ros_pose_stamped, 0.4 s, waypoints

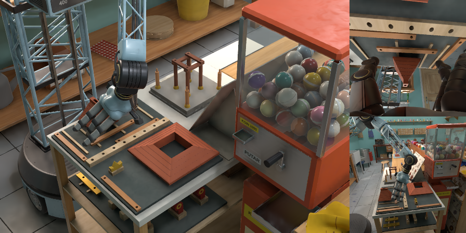R 671 -229 923, -47 0 -88, -1 -100 1, 151, tips 0 -88 176, 30 124 158, 0 86 178, -30 119 162. Camera 1872 -1013 2041, -59 52 -62, 68 74 -2
pose: {position: {x: 0.6706, y: -0.2292, z: 0.9234}, orientation: {x: 0.970, y: -0.005, z: -0.244, w: 0.003}}
gripper: {position: 0.1511}
thumb: {thumb_x: 0.0000, thumb_y: -0.0884, thumb_z: 0.1761}
index: {index_x: 0.0303, index_y: 0.1238, index_z: 0.1578}
middle: {middle_x: 0.0000, middle_y: 0.0861, middle_z: 0.1782}
ring: {ring_x: -0.0303, ring_y: 0.1189, ring_z: 0.1620}

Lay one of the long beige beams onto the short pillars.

pose: {position: {x: 0.6695, y: -0.2297, z: 0.8931}, orientation: {x: 0.970, y: -0.009, z: -0.244, w: 0.002}}
gripper: {position: 0.1515}
thumb: {thumb_x: 0.0000, thumb_y: -0.0879, thumb_z: 0.1760}
index: {index_x: 0.0303, index_y: 0.1239, index_z: 0.1577}
middle: {middle_x: 0.0000, middle_y: 0.0867, middle_z: 0.1782}
ring: {ring_x: -0.0303, ring_y: 0.1245, ring_z: 0.1564}
